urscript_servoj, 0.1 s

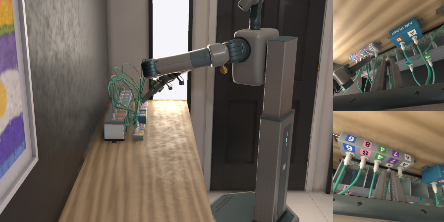R joints 71 16 -96 69 69 -28 11, 799 62 72, 45 55 -70, -77 64 1, 10. L joints 76 36 -96 125 28 -92 99, 636 156 177, 69 9 -72, -13 99 0, 10. Torso joints 780. Base. Camera -861 2241 827, 53 -79 -29, -83 -56 1
servoj([1.2471, 0.2798, -1.6717, 1.1973, 1.2059, -0.4909, 0.1886]) # right
rq_move(234) # right
servoj([1.3237, 0.6355, -1.6708, 2.1871, 0.4969, -1.6024, 1.7238]) # left
rq_move(234) # left
set_torso([0.780])
set_base([0.000, 0.000, 0.0000])

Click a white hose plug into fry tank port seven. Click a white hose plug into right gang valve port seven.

servoj([1.2463, 0.2553, -1.6716, 1.1568, 1.2254, -0.4854, 0.1623]) # right
rq_move(255) # right
servoj([1.3157, 0.6086, -1.6706, 2.1711, 0.4657, -1.6455, 1.7569]) # left
rq_move(255) # left
set_base([0.000, 0.000, -0.0003])
